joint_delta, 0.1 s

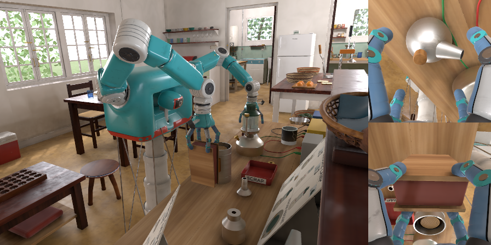R joints 120 52 -117 119 -68 54 117, 379 -161 226, 0 0 -100, -74 67 0, 78, tips 0 -47 123, 45 0 123, 0 44 123, -42 0 122. L joints 91 103 -124 109 -83 52 32, 320 543 115, 0 0 -100, 96 28 0, 118, tips 0 66 123, 65 0 123, 0 -65 123, -65 0 123. Torso joints 470. Base. Camera 813 -929 587, -53 79 -29, 84 55 -4

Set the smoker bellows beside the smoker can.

R502495502502500497511485t500523496i462500487m501463488r535500488 L500500500500500500500501t500500500i500500500m500500500r500500500 B500500500
